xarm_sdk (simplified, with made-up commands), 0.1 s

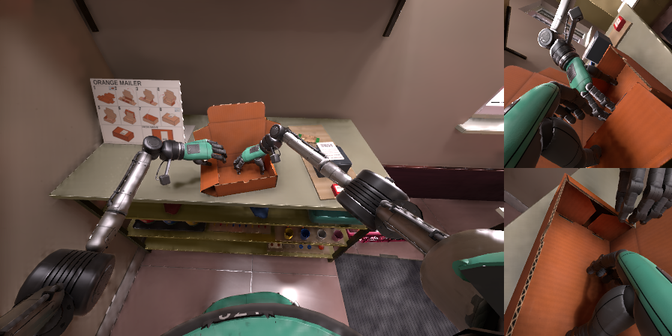R 579 -64 16, 2 0 -100, 19 98 1, 88, tips 14 -3 125, 21 97 126, 3 103 124, -12 96 122, -27 96 107. L 576 71 90, 38 -36 -85, 4 93 -37, 45, tips 11 -19 123, 21 -80 125, 4 -79 126, -12 -80 122, -27 -82 109. Base. Head -7 44. Camera 100 -9 550, 68 -9 -73, -12 -99 1
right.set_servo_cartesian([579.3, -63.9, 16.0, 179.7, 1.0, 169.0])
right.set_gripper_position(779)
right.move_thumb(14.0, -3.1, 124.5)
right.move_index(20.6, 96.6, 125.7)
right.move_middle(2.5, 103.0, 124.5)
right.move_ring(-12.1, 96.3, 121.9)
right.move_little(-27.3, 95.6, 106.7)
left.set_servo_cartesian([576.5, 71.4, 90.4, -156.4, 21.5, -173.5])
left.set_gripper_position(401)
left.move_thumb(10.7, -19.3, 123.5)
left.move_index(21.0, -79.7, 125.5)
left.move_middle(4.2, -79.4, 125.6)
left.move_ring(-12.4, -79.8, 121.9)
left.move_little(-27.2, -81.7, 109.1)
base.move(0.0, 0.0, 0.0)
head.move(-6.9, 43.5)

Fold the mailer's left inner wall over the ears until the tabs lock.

right.set_servo_cartesian([578.6, -68.6, -1.1, 181.1, 0.2, 169.1])
right.set_gripper_position(649)
right.move_thumb(15.3, 5.0, 125.6)
right.move_index(20.9, 92.0, 126.5)
right.move_middle(3.7, 95.4, 125.7)
right.move_ring(-12.1, 96.5, 121.8)
right.move_little(-27.7, 97.1, 105.9)
left.set_servo_cartesian([578.2, 67.9, 68.2, -161.6, 20.6, -173.6])
left.set_gripper_position(539)
left.move_thumb(26.0, -3.2, 125.0)
left.move_index(21.0, -79.6, 125.5)
left.move_middle(4.2, -79.6, 124.9)
left.move_ring(-12.4, -79.7, 121.8)
left.move_little(-27.3, -81.6, 109.1)
base.move(0.0, -0.1, 0.0)
